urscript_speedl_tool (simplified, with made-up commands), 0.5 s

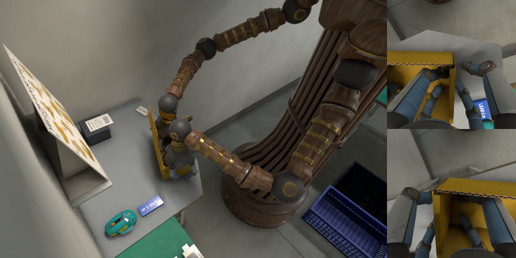R -72 988 789, -4 99 12, -43 9 -90, 67, tips 0 -45 179, 35 0 175, 0 42 174, -45 0 179. L -5 972 603, 0 100 0, 89 0 -46, 76, tips 0 45 184, 16 0 178, 0 -51 182, -20 0 179. Base. Camera 1808, 5 75 66, 100 -6 0

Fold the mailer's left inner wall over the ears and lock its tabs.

right: speedl(in_tool([0.000, 0.000, 0.000, 0.00, 0.00, 0.00]), a=5)
right: rq_move(168)
right: set_thumb([0.000, 0.000, 0.000])
right: set_index([0.000, 0.000, 0.000])
right: set_middle([0.000, 0.000, 0.000])
right: set_ring([0.000, 0.000, 0.000])
left: speedl(in_tool([0.000, 0.000, 0.000, 0.00, 0.00, 0.00]), a=5)
left: rq_move(208)
left: set_thumb([0.000, -0.033, -0.008])
left: set_index([0.026, 0.000, 0.004])
left: set_middle([0.000, 0.028, -0.001])
left: set_ring([0.000, 0.000, 0.000])
set_base([0.000, 0.000, 0.000])
